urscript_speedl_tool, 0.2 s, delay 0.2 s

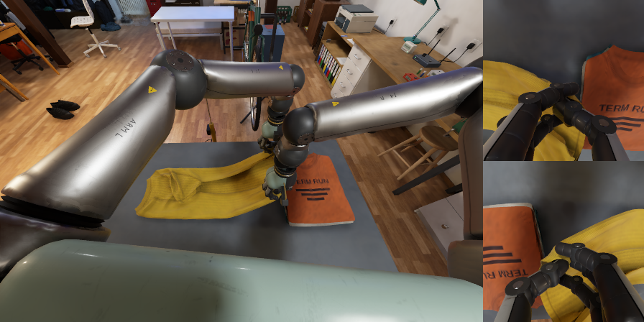R 121 546 248, 0 100 0, -100 0 -2, 0, tips 0 -2 141, 23 -1 143, 0 14 148, -23 -3 143. L 120 541 449, 0 100 1, 100 0 0, 0, tips 0 -2 142, 23 9 142, 0 -19 146, -23 -1 144. Base. Head 5 55. Camera 735, 0 82 57, 100 0 0

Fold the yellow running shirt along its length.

speedl(in_tool([0.008, -0.009, -0.074, 0.00, 0.00, 0.00]), a=5) # right
rq_move(255) # right
set_thumb([0.000, 0.000, 0.000]) # right
set_index([0.000, 0.000, 0.000]) # right
set_middle([0.000, 0.000, 0.000]) # right
set_ring([0.000, 0.000, 0.000]) # right
speedl(in_tool([0.006, 0.005, -0.074, 0.00, 0.00, 0.00]), a=5) # left
rq_move(255) # left
set_thumb([0.000, 0.000, 0.000]) # left
set_index([0.000, 0.000, 0.000]) # left
set_middle([0.000, 0.000, 0.000]) # left
set_ring([0.000, 0.000, 0.000]) # left
set_base([0.000, 0.000, 0.00])
set_head([0.00, 0.00])
